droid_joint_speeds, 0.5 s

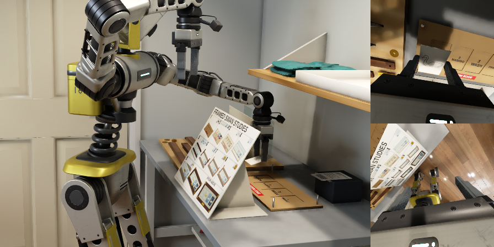R joints 147 43 -107 114 -44 97 -113, 303 -157 435, 0 0 -100, 0 -100 0, 110. L joints 55 61 -64 96 73 -86 -117, 441 338 87, 1 0 -100, 52 -86 0, 63. Torso joints 450. Base. Camera 743 -1606 600, -29 94 -20, 95 30 3

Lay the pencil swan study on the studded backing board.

[0.00, 0.00, 0.00, 0.00, 0.00, 0.00, 0.00, 0.00, 0.04, -0.26, -0.01, -0.40, 0.14, -0.11, -0.16, 0.46, 0.000, 0.000, 0.000, 0.000]
